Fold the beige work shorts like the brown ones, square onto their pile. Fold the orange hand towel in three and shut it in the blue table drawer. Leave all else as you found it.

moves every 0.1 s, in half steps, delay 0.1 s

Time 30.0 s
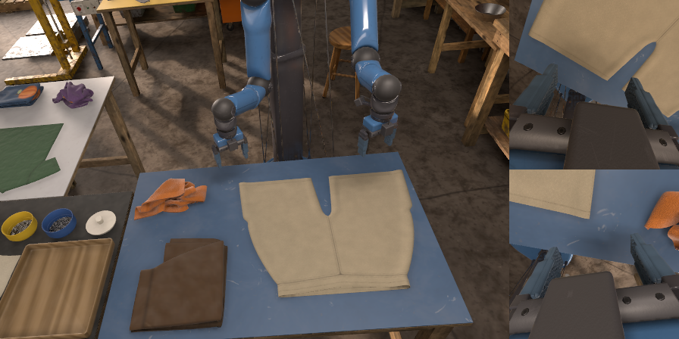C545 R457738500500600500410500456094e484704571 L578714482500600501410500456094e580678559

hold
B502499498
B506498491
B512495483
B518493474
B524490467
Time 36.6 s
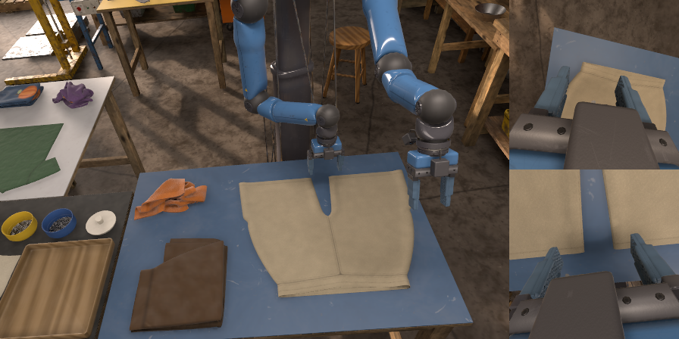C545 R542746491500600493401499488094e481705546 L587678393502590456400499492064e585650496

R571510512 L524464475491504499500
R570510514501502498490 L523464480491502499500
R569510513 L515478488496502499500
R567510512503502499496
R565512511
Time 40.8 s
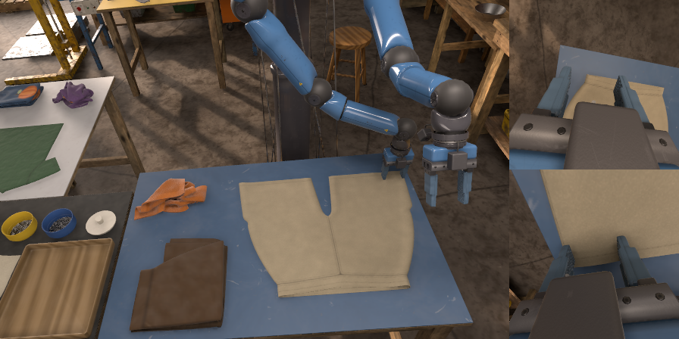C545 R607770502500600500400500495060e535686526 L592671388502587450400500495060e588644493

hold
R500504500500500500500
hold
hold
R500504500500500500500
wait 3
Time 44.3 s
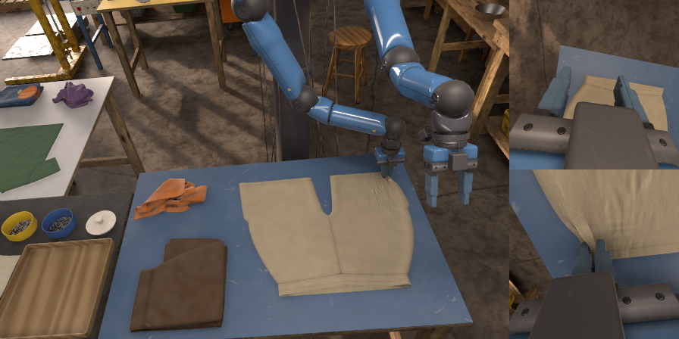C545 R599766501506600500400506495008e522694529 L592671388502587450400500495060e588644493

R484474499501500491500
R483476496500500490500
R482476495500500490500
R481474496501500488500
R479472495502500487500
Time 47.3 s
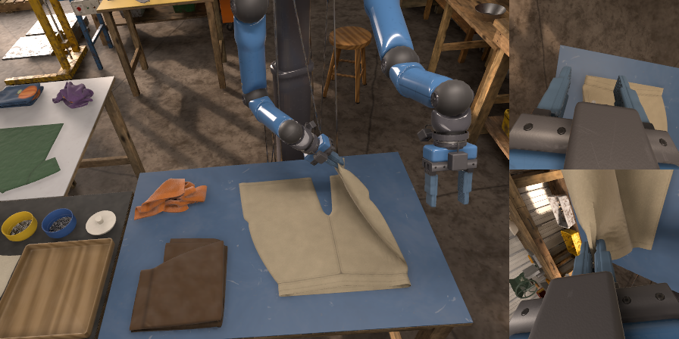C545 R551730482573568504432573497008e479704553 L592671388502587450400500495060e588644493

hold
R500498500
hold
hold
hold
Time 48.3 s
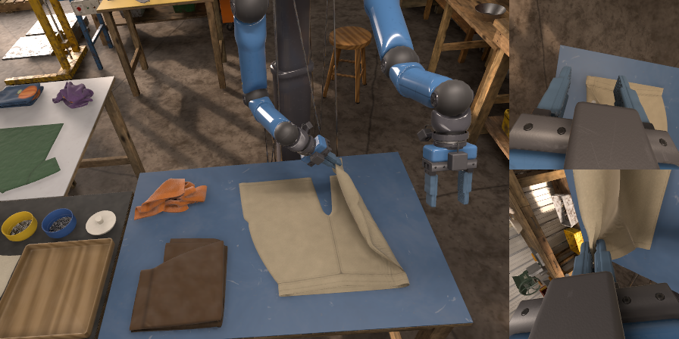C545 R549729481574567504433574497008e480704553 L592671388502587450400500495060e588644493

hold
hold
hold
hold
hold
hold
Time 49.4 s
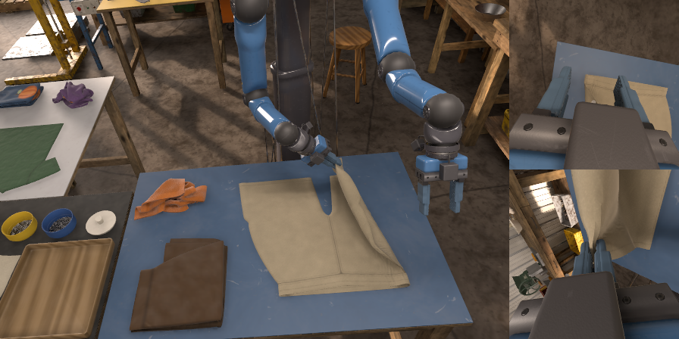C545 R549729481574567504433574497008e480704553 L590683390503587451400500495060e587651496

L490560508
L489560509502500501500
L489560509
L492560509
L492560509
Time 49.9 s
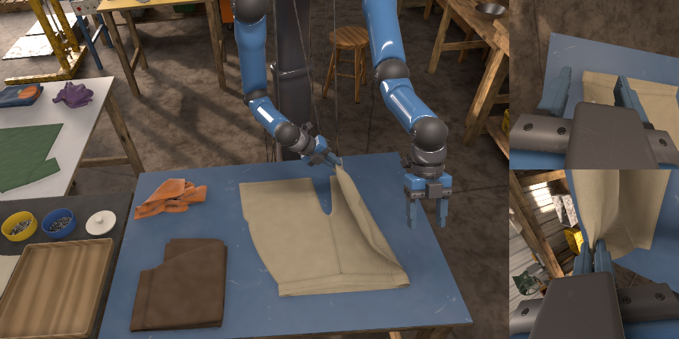C545 R549729481574567504433574497008e480704553 L587698391503588452400500495060e585656499

L490560508
L489560509503500499500
L489560509
L490554508
L494534505
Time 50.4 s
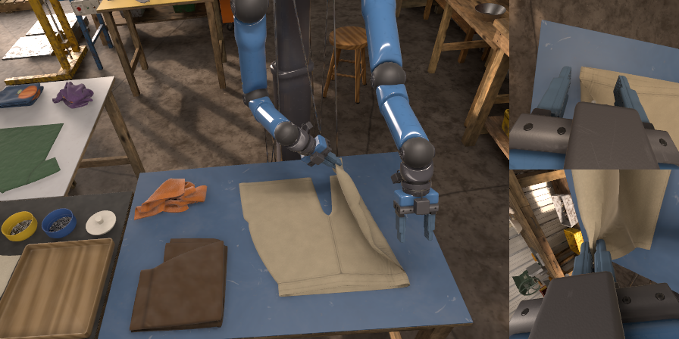C545 R549729481574567504433574497008e480704553 L585715394503588453400500495060e584660501

hold
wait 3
R500500500
R502500501 L504498501 B500500499
R506500502 L509498504 B500499497
R509500504500498500500 L517500507500498500500 B500499495
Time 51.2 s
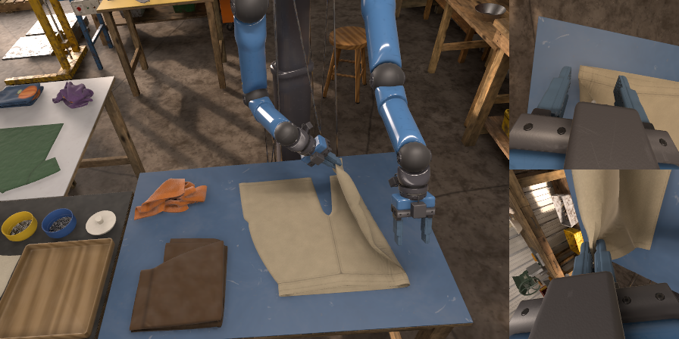C545 R550729481574567504433574497008e480704553 L584718394503588453400500495060e584661502

R513498506 L520500509500496500500 B500498493
R515498506500496500500 L527498511500496500500 B501498491
R520500506500494500500 L533500513500496500500 B501497489
R523500509500494500500 L540502513500494500500 B501496487
R526500508500494500500 L545500516500494500500 B500496486
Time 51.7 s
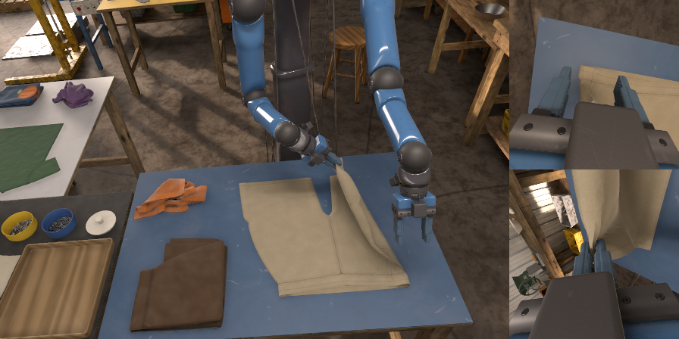C545 R550729481574567504433574497008e478704552 L585718394503588453400500495060e583665502

R528498509500494500500 L548498518500494500500 B500496484
R531498511500494500500 L551498520500492500500 B501496483
R534498514500494500500 L557498522500492500500 B501495481
R535500512500492500500 L562500523500492500500 B501495480
R537500513498490499500 L564502524500492500500 B501494479
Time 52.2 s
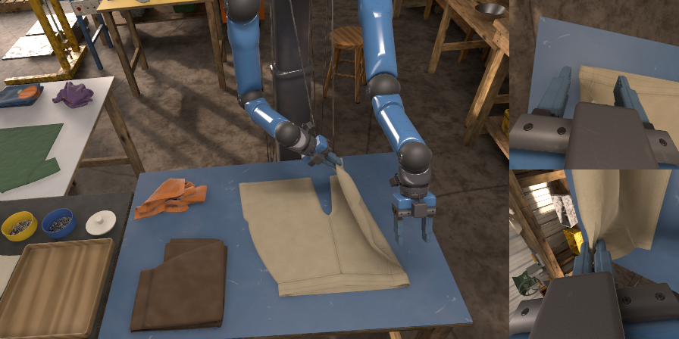C545 R550729481574568504432574497008e474705550 L585718394502588453400500495060e582672502

R539498514498492499500 L565500525500492500500 B501494478
R540498515501492498500 L567500526501490498500 B501494478
R540498515501490498500 L570498526501490498500 B501494477
R543498515500490500500 L571500527500490500500 B501494477
R543500515500490500500 L573500528500490500500 B501494476
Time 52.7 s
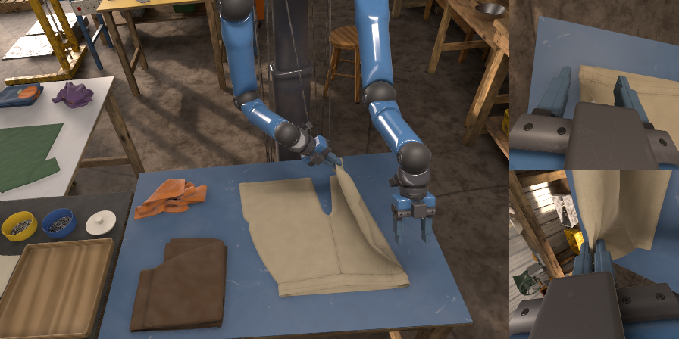C545 R550729481574567504433574497008e471705549 L585718394503588453400500495060e579678501

R541498514500490500500 L573500528500490500500 B501494476
R541498514500492500500 L570498526500490500500 B501494477
R541500514500492500500 L569500527500492500500 B501494477
R540500515500490500500 L567500526500492500500 B501494477
R539498514500490500500 L565500525500490500500 B501494478
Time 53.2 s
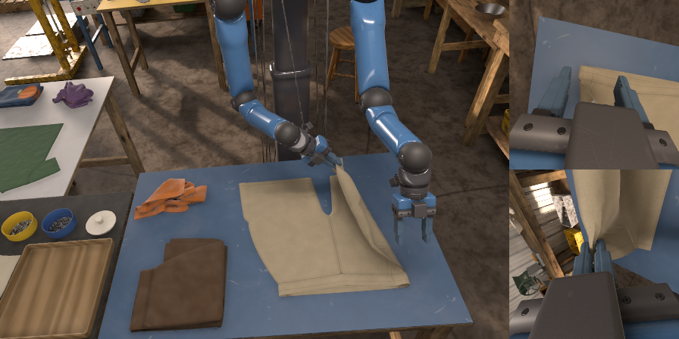C545 R550729481574567504433574497008e469704548 L585718394502588453400500495060e577682500

R537498513500492500500 L564498524501490498500 B501495480
R535500512500494500500 L560500522501492498500 B501495480
R534498511500494500500 L557500519500494500500 B500495481
R531498511500492500500 L551500520500494500500 B500495483
R528498512500492500500 L547498520500494500500 B501496485
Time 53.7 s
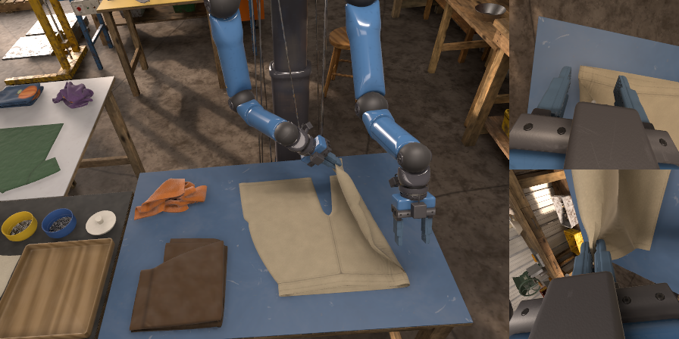C545 R549729481574567504433574497008e467704547 L584718394502588453400500495060e574685499

R525498510500494500500 L542498517500494500500 B501497486
R523500506500496500500 L538500511500494500500 B501497487
R520500506500496500500 L534500511500494500500 B500497489
R515498506 L527500511 B500497491
R511498505500498500500 L519500511500498500500 B500498493
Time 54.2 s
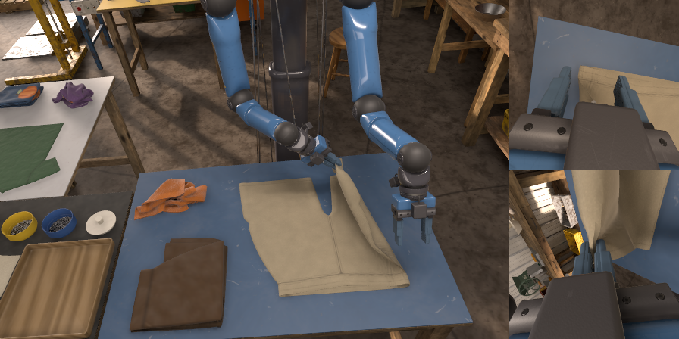C545 R549729481574567504433574497008e466703546 L584718394503588453400500494060e572687498

R507498505 L514498507 B501499495
R505500503 L508498503 B500500497
hold
L503500499
hold
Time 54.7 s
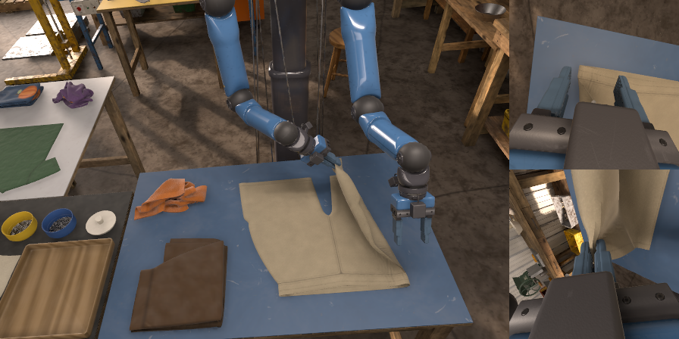C545 R549729481574567504433574497008e465703547 L584718394502588453400500495060e572687498

hold
hold
hold
hold
hold
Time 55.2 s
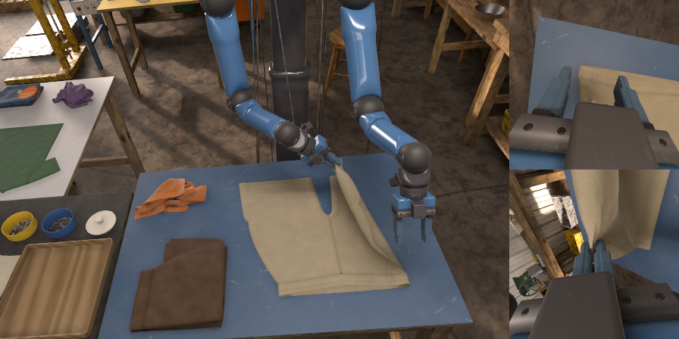C545 R549729481574567504433574497008e465703547 L584718394502588453400500495060e572687498

hold
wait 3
L499508502509500501500
L497518501519500501500
L497522498523500501500
L497522498523500501500
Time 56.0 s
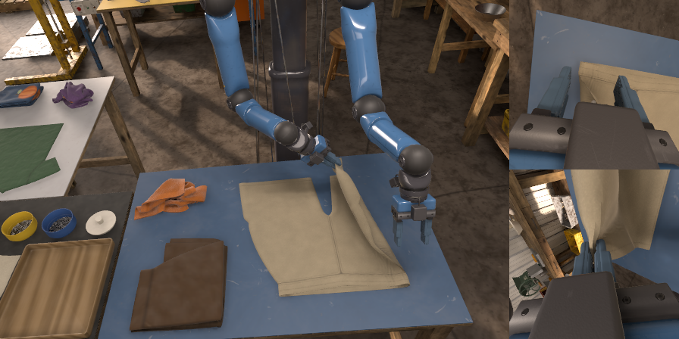C545 R549729481574567503433574497008e465703547 L584720394502591459400500495060e572685495

L497522501523500501500
L497522501523500501500
L497522501522500500500
L497520501522498500500
hold
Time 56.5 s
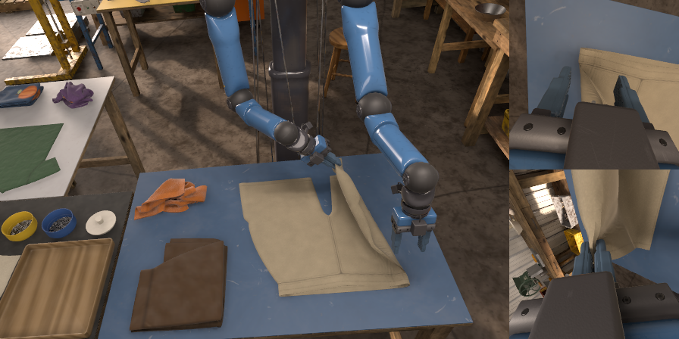C545 R549729481574567504433574497008e465703547 L583727394501598480400500495060e573675485

L500502500504500501500
L499500502
hold
hold
hold
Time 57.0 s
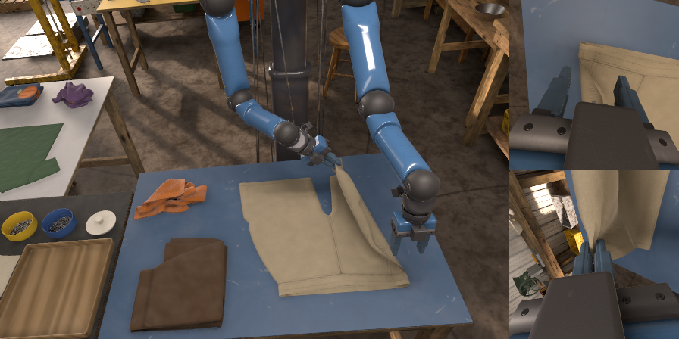C545 R549729481574567504433574497008e465703547 L583728394501599486400500495060e573671481

L500502500
R500498500 L500506500
Re501512498 L500510500e501514503
Re502522497 L500516500e501524503
Re503526495 L501522503e499528502
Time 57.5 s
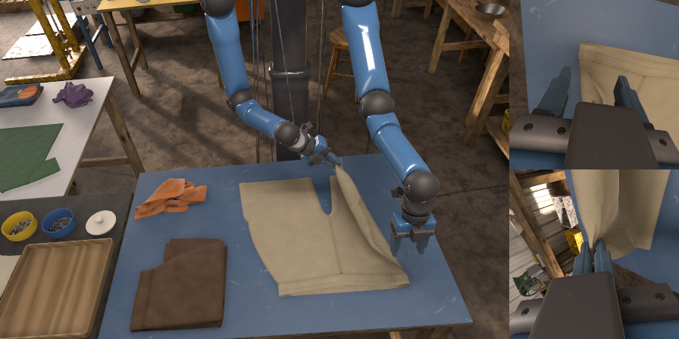C545 R549729481574567503433574497008e466704546 L583729394501599486400500495060e573672481

R500496500e503526495 L500526500e500528500
Re505530493 L500532500e500532500
Re506534492 L500534500e500536500
Re507536490 L500536500e500540500
Re508538488 L500538500e500542500
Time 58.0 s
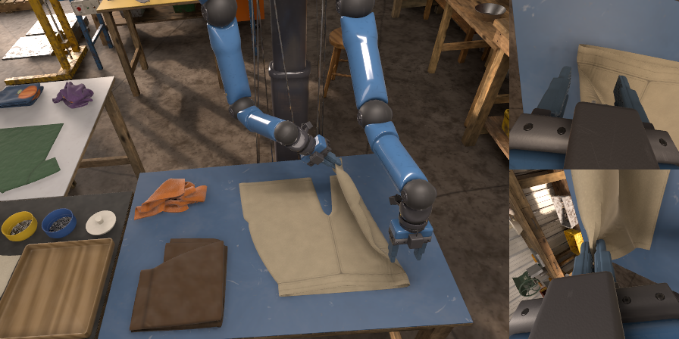C545 R549729481574567503433574497008e467714544 L583739394501599486400500495060e573683481

Re509538487 L500540500e499542502
Re509538487 L500540500e499542502
Re509536487 L500540500e499542502
Re507534486 L500538500e499540502
Re509532487 L499534502e499538502
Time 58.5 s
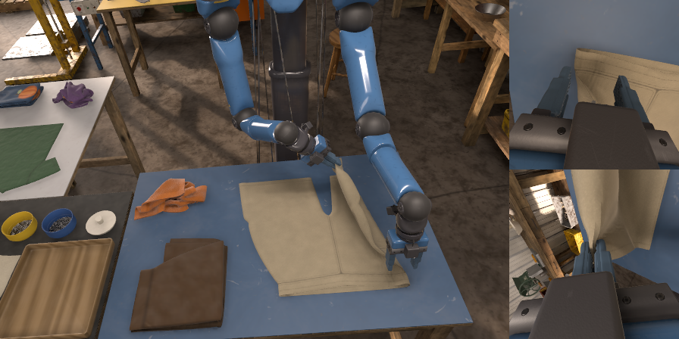C545 R549729481574567503433574497008e469723541 L583749394501599486400500495060e573692481

R500500500e509528487 L499530502e499534502
Re508524488 L500528500e500528500
Re507520490 L500522500e500524500
L500516500e500518500
L500512500e498512503
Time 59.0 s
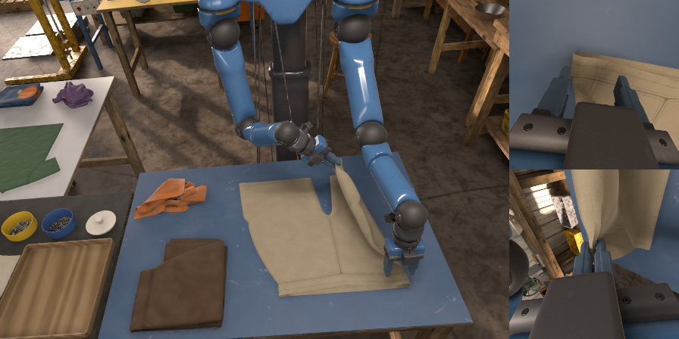C545 R549729481574567503433574497008e471730538 L583758394501599486400500495060e573701481

L500506500
hold
hold
hold
L499502502
L499510502
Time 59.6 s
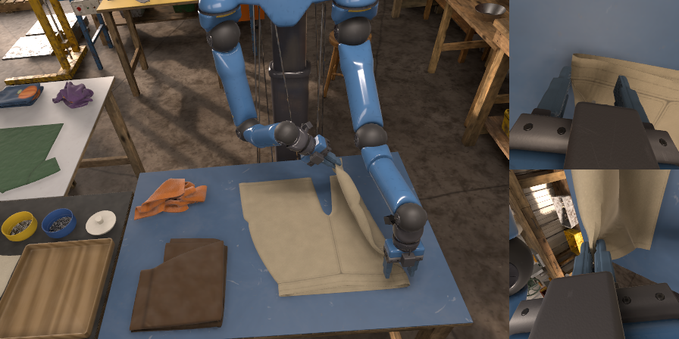C545 R549729481574567504433574497008e471731537 L583759394501599486400500495060e573702481

L500518500500500500497
L500522500
L500522500
L499522502
L500520500498500499495
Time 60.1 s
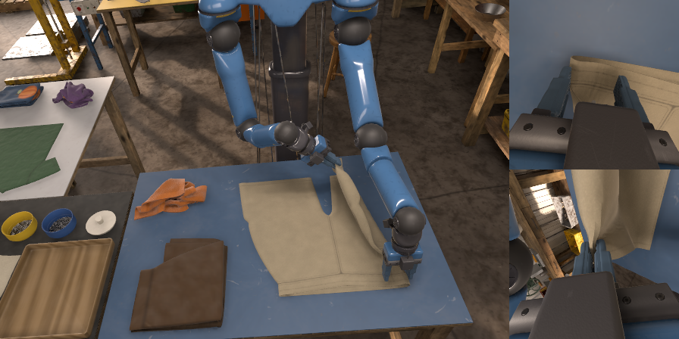C545 R549729481574567504433574497008e471731537 L583764394501599487400500495060e573702481

L500520500
L497520501
L497512501
hold
hold
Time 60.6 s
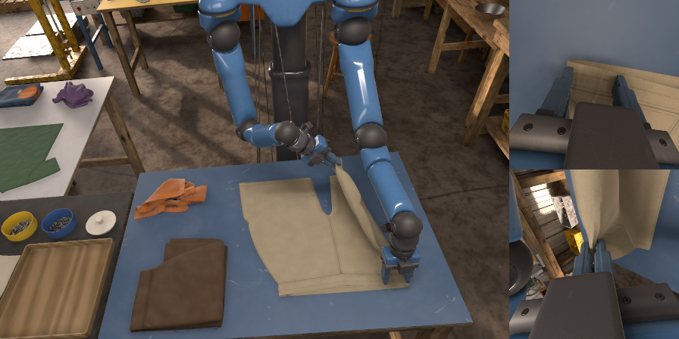C545 R549729481574567504433574497008e471731537 L583769394501599486400500495055e573702481

L500500500
L500502500
L500506500
L500508500
L500508500
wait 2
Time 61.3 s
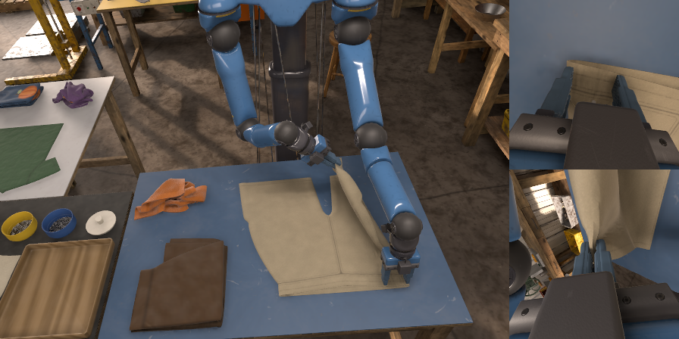C545 R549729481574567503433574497008e471731537 L583770394501599486400500495055e573701481

hold
L500508500500500500493
L498506499
L496506499500500500490
L494508498500500500490
L493508500500500500490
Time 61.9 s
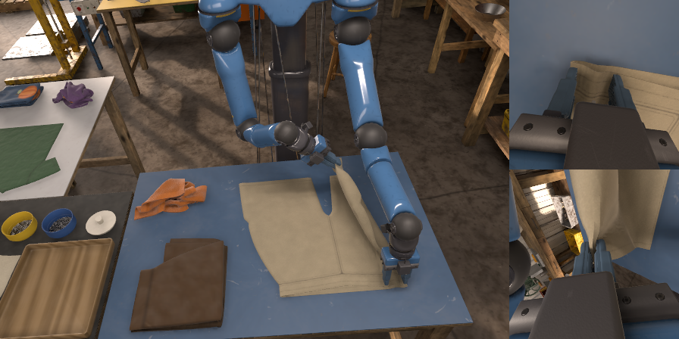C545 R549729481574567504433574497008e471731537 L582770394501599486400500495042e572701480

L493506500
L493506500500500500492
L493508500
L493508500500500500493
L492506502
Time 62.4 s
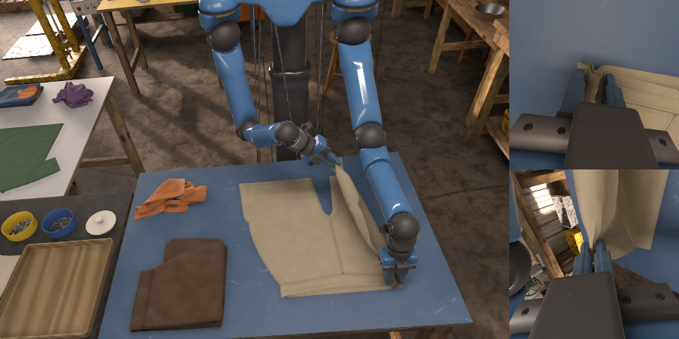C545 R549729481574567504433574497008e471731537 L580770393500599486400500495021e572701480

L493506500500500500490
L488508499500500500490
L486508500500500500494
L488508499500500500494
hold
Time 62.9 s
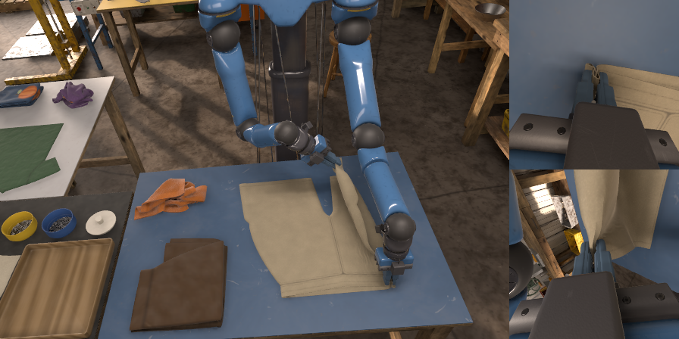C545 R549729481574567504433574497008e471731537 L578770393501599486400500495009e571702481

L497506501
hold
hold
R500500500
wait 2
R493490503499500497500 L494496501
R487480505500500493500 L492486502
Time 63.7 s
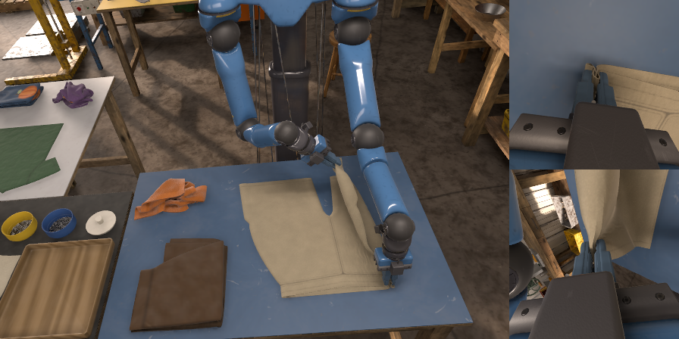C545 R549729481574567504433574497008e471732537 L577770393501599486400500495009e570702481

R484474509501500491500 L490478500
R483476510501500491500 L488474499
R483476510501500491500 L488472499
R486478510501498491500 L490474500
R484478509500498493500 L488474499
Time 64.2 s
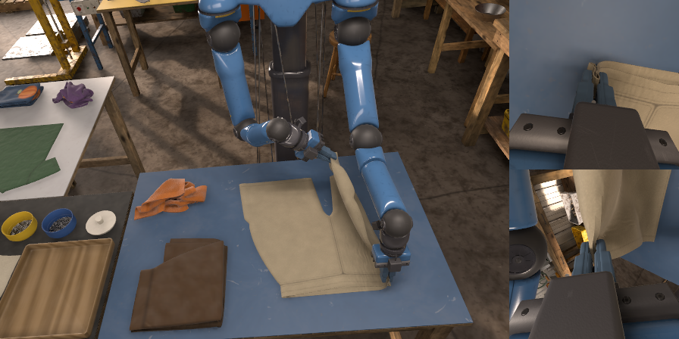C545 R545723484579562504439579498008e468732539 L575764393501599486400500495008e569703481

R484480509498500492500 L487476498
R484482509500500490500 L486476500
R483482510501500491500 L486474500
R485482512500500493500 L486476500501500498500
R485482512500500493500 L484474499
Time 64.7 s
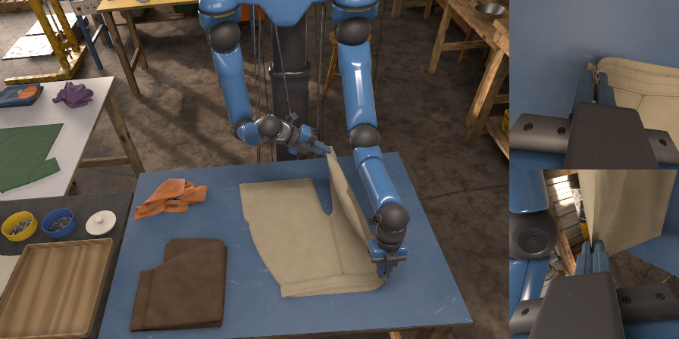C545 R541717486584554504446584497004e465733542 L571757393501599486400500495008e567702481

R485482512500502493490 L481474499501500498500
R482484512500502493500 L481474499501500496500
R482484512500500493500 L479474498
R484484513498500492500 L478476500
R482486512498502492500 L478476500499500497500
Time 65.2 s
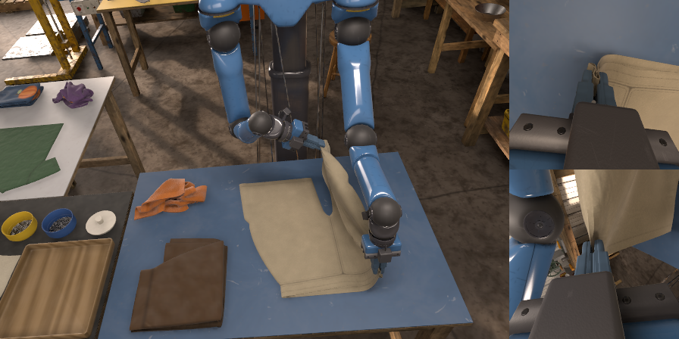C545 R536713489587549503451587497003e462734546 L565750393503599487400502495008e564701480

R482488512500502493500 L477478499
R482492509501502491500 L475482498499500497500
R480494508500502493500 L477486499499500497500
R477498509 L474488499499500497500
R477502506499502497500 L474490499
